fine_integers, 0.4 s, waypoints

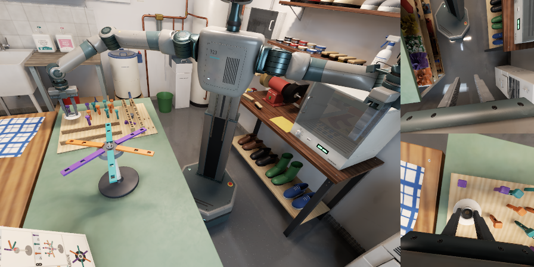R 388 -826 944, 0 0 -100, -74 68 0, 39. L 362 551 1273, -1 1 -100, -70 71 1, 44. Base. Camera 1021 192 1595, -76 -23 -60, -36 93 10
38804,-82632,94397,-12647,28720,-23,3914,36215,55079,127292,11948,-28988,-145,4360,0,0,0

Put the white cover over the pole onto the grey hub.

44876,-69938,103382,-12655,28723,17,2927,36210,55138,127272,11950,-28988,-124,4360,-2,3,1
